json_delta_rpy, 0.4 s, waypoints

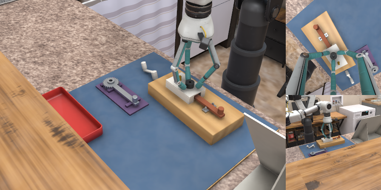R 396 88 91, 1 0 -100, 46 -89 0, 30, tips 0 -21 199, 19 11 199, -19 11 199. Camera 927 555 636, -47 -60 -64, -78 63 -1

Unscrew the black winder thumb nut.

{"arm": {"position": {"x": 0.5, "y": 0.1, "z": 0.1}, "rotation": {"roll": 0.0, "pitch": -0.1, "yaw": -1.6}, "grip": 0.14, "thumb": {"thumb_x": 0.0, "thumb_y": 3.5, "thumb_z": 0.0}, "index": {"index_x": -3.0, "index_y": -1.5, "index_z": 0.0}, "middle": {"middle_x": 3.0, "middle_y": -1.5, "middle_z": 0.0}}}
